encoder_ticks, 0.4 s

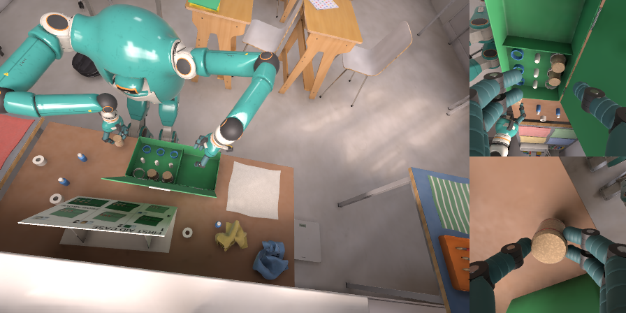R joints 107 39 -89 132 72 -87 -32, 322 -46 63, 12 -9 -99, -86 50 -14, 33, tips 0 -25 145, 12 24 146, -12 25 147. L joints 50 114 -24 110 -47 72 23, 421 348 250, 4 -41 -91, 100 9 0, 56, tips 0 37 146, 12 -36 147, -12 -36 147. Torso joints 385. Base. Camera 790 392 1028, -45 12 -89, -11 98 18
3262,2495,1033,3546,2865,1058,1682,33,0,-25,145,12,24,146,-12,25,147,2617,3348,1778,3296,1517,2868,2310,56,0,37,146,12,-36,147,-12,-36,147,385,0,0,2048

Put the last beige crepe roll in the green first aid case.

3340,2506,1122,3527,2995,1027,1651,18,0,-14,142,12,16,144,-12,16,145,2617,3348,1778,3295,1517,2868,2310,56,0,37,146,12,-36,147,-12,-36,147,385,0,0,2048
